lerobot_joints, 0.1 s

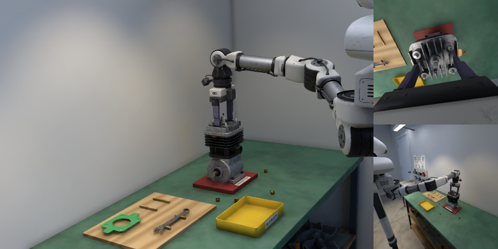R joints 59 106 -92 61 -74 96 4, 807 -291 247, 0 0 -100, -1 -100 0, 83. Torso joints 661. Base. Camera -61 1241 680, 54 -80 -25, -84 -55 -6
{"j1.pos": 58.9, "j2.pos": 106.5, "j3.pos": -91.9, "j4.pos": 61.5, "j5.pos": -74.3, "j6.pos": 96.1, "j7.pos": 3.6, "grip.pos": 76, "t1.pos": 661.1, "forward.pos": 0.0, "left.pos": 0.0, "turn_left.pos": 0.0}

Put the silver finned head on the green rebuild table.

{"j1.pos": 59.3, "j2.pos": 105.7, "j3.pos": -92.5, "j4.pos": 62.7, "j5.pos": -74.9, "j6.pos": 94.8, "j7.pos": 4.4, "grip.pos": 76, "t1.pos": 661.1, "forward.pos": 0.0, "left.pos": 0.0, "turn_left.pos": 0.0}
